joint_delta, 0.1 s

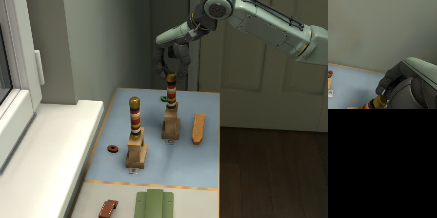R joints -23 -4 121 -20 -86 31, 509 119 188, -1 -1 -100, 98 -22 -1, 27, tips 20 33 149, 31 79 150, 8 80 150, -13 49 79. Torso joints 772. Camera 33 1152 813, 37 -76 -54, -90 -43 0

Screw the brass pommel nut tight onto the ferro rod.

R561485515624553314501t500500500i500500500m500500500r500500500
